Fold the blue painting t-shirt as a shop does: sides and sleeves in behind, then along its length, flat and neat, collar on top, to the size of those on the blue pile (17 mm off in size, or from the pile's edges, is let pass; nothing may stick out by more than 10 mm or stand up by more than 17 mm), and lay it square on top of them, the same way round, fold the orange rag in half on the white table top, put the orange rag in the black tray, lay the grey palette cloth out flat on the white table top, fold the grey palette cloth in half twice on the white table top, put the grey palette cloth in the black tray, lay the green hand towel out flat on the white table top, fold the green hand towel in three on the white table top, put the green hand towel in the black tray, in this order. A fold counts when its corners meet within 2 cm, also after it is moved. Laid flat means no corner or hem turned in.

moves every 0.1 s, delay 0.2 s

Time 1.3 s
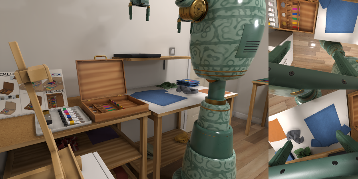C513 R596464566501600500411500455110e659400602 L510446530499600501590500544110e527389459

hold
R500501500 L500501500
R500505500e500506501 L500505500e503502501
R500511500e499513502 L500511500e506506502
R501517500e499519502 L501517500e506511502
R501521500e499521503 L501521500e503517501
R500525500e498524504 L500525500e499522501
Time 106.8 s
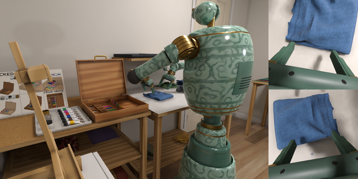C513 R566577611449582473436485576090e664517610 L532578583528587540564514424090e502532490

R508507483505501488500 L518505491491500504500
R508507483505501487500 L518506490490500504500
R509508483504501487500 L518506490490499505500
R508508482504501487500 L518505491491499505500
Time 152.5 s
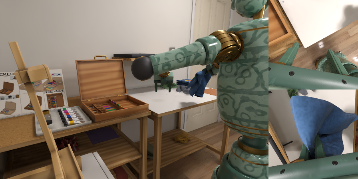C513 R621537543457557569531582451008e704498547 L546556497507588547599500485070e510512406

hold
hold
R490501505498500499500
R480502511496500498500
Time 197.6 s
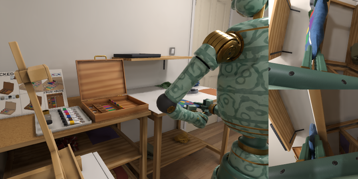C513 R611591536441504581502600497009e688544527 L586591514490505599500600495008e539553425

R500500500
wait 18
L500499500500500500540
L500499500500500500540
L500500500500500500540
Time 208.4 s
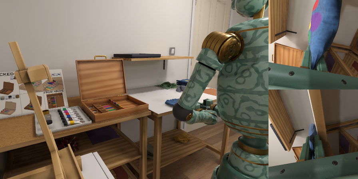C513 R612591536441504581502600497008e688544527 L584591519453503588502600497009e558564427

L500499499500500501495
hold
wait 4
R499491501 L499492501
R498483503 L498484503
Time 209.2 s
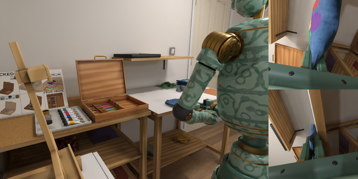C513 R612591536441504581502600497008e688544527 L584591519453503588501600497008e558564427

R498480504 L497480504
R498480504e501488510 L498480504
R498480504 L498480503
R498480505 L497479504
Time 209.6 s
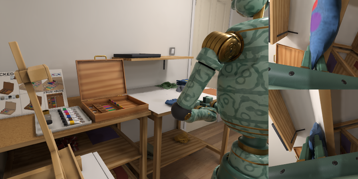C513 R611586537441504581502600497008e689541530 L583586520453503588501600497008e556563427

R497477507 L496476506e492495507
R496474508 L496475508e492494509
R496473510 L496474510e494495508
R496473510 L495473510e495495508
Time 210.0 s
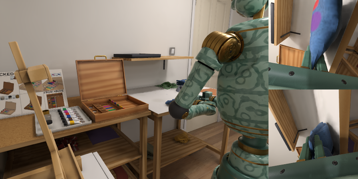C513 R610577540441504581502600497008e690536534 L582576522453503588501600497008e553561428

R495473510 L495473509e494495509
R495474510 L495474509e495495509
R496474510 L495474510e496495509
R497473509 L496473510e497495511
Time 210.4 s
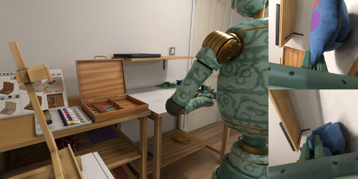C513 R608565544441504581502600497008e691528538 L580565526453503588501600497008e550559432

R500474507 L500474507e499497510
R502473506 L502473506e502498510
R503473505 L504473505e504498511
R504473504 L504473505e505498512
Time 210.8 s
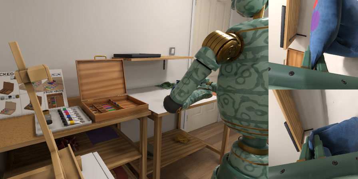C513 R607555548441504581502600497008e693521542 L579554530453503588501600497008e548557436

R504473504 L505473505e505498513
R504474505 L504474505e506497513
R504473505 L504473505e507497513
R504475505 L504475504e507497513
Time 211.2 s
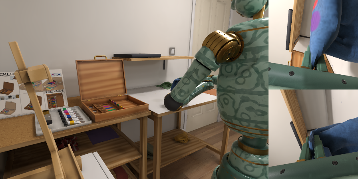C513 R608543550441504581502600497008e696514544 L580543532453503588501600497008e550556441

R503484502 L503484502e504498509
Le502499503
R500499500
hold
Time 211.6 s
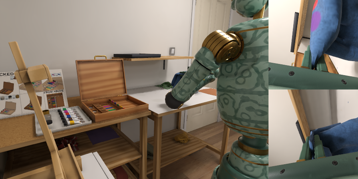C513 R610534552441504581502600497008e699508546 L582534534453503588501600497008e552555445

hold
hold
hold
hold
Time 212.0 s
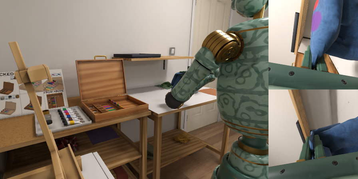C513 R610534552441504581502600497008e699508546 L582533534453503588501600497008e552555445

hold
hold
hold
hold
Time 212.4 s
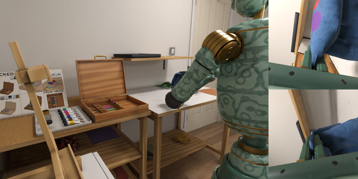C513 R610534552441504581502600497008e699508546 L582533534453503588501600497008e552555445

hold
hold
hold
hold
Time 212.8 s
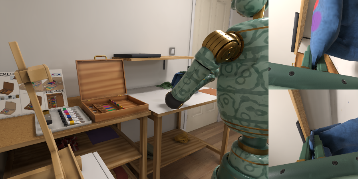C513 R610534552441504581502600497008e699508546 L582533534453503588501600497008e552555445

hold
hold
B501499500
B502497500
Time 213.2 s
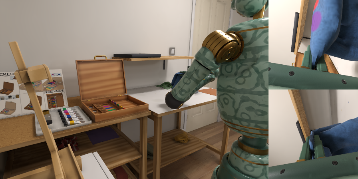C513 R610534552441504581502600497008e699508546 L582533534453503588501600497008e552555445

B504495499
B507492499
B509489499
B511486499
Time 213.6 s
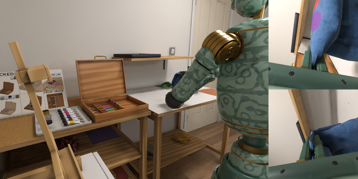C513 R610534553441504581502600497008e700508547 L582533535453503588501600497008e553555447

B514483498
B516481497
B518478497
B519476497
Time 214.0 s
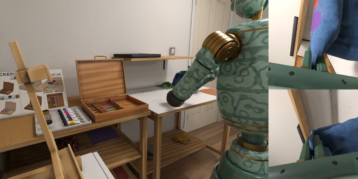C513 R614534560441504581502600497008e704508554 L586533542454503589501600497008e556555454

B521474497
B523472497
B524471497
B526469497
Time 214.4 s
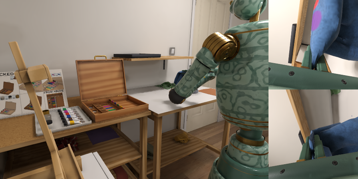C513 R620534572442504581502600497008e710508565 L592533555455503589501600497008e562555467

B527467496
B528466496
B529465496
B529464496
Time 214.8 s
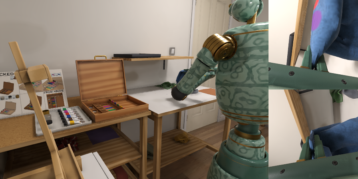C513 R629534588443504582502600497008e718508580 L600533571455503589501600497008e569555483

B529463496
B530462496
B531463496
B531463495
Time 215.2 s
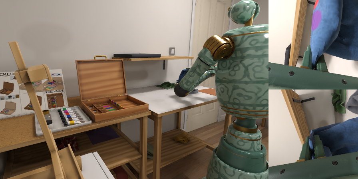C513 R639534607444504583502600497008e728508597 L610533590457503590501600497008e578555502

B531463495
B530463496
B529463496
B529464496
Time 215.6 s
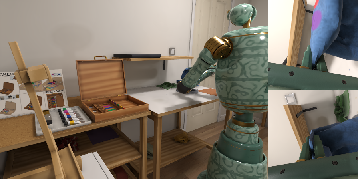C513 R650534626445504583502600497008e739508615 L621533610458503591501600497008e587555523

B528466496
B528467496
B526469496
B524470497
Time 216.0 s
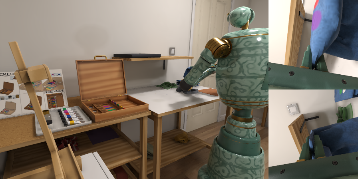C513 R660534644446504584502600497008e750508632 L631533628459503591501600497008e596555541

B523471497
B522473497
B520475497
B518478497
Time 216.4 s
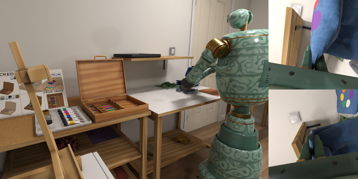C513 R669534660447504585502600497008e758508647 L640533644460503591501600497008e604555557

B516480498
B515482498
B512485498
B510488499
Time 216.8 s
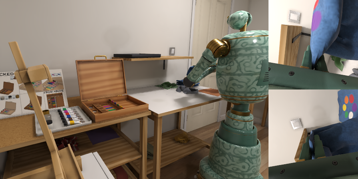C513 R676534671448504585502600497008e765508657 L647533655460503592501600497008e611555569

B508491499
B505494499
B503496499
hold
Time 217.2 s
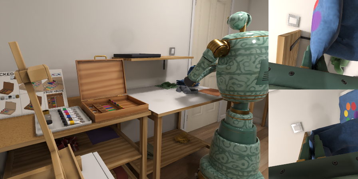C513 R680534677448504585502600497008e769508663 L651533662461503592501600497008e614555576

hold
hold
hold
hold
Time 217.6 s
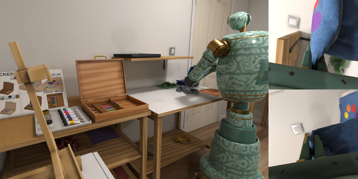C513 R681534679448504585502600497008e770508664 L652533663461503592501600497008e615555577

hold
hold
hold
hold
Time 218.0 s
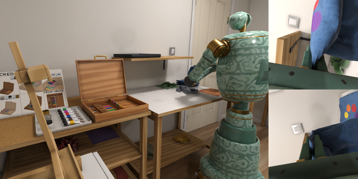C513 R681534679448504585502600497008e770508664 L652533663461503592501600497008e615555577

hold
hold
hold
hold
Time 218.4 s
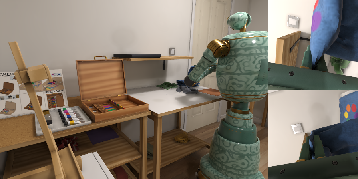C513 R681534679448504585502600497008e770508664 L652533663461503592501600497008e615555577

hold
hold
hold
hold
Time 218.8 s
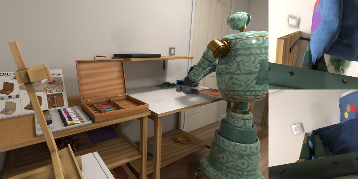C513 R681534679448504585502600497008e770508664 L652533663461503592501600497008e615555577

hold
hold
R500500508 L500500507500499500500
R499500517501499500500 L499500515501498500500
